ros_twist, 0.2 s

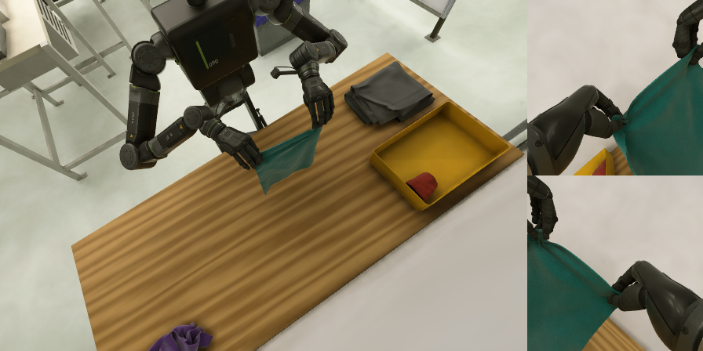R 470 -103 1123, 62 22 -75, 71 26 66, 0, tips 13 37 126, 19 51 126, 5 50 126, -12 47 122, -28 49 109. L 469 112 1123, 62 -23 -75, -71 26 -66, 0, tips 14 -36 125, 21 -52 126, 5 -52 126, -13 -47 122, -28 -49 110. Base. Camera 824 -199 1786, -41 11 -91, 52 84 -14

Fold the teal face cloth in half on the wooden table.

right_twist: {linear: {x: -0.009, y: -0.002, z: -0.081}, angular: {x: -0.04, y: 0.14, z: 0.02}}
right_gripper: {position: 0.000}
right_thumb: {thumb_x: 0.000, thumb_y: 0.000, thumb_z: 0.000}
right_index: {index_x: 0.000, index_y: 0.000, index_z: 0.000}
right_middle: {middle_x: 0.000, middle_y: 0.000, middle_z: 0.000}
right_ring: {ring_x: 0.000, ring_y: 0.000, ring_z: 0.000}
right_little: {little_x: 0.000, little_y: 0.000, little_z: 0.000}
left_twist: {linear: {x: -0.006, y: -0.001, z: -0.084}, angular: {x: 0.05, y: 0.15, z: -0.03}}
left_gripper: {position: 0.000}
left_thumb: {thumb_x: 0.000, thumb_y: 0.000, thumb_z: 0.000}
left_index: {index_x: 0.000, index_y: 0.000, index_z: 0.000}
left_middle: {middle_x: 0.000, middle_y: 0.000, middle_z: 0.000}
left_ring: {ring_x: 0.000, ring_y: 0.000, ring_z: 0.000}
left_little: {little_x: 0.000, little_y: 0.000, little_z: 0.000}
cmd_vel: {linear: {x: 0.000, y: 0.000}, angular: {z: 0.00}}
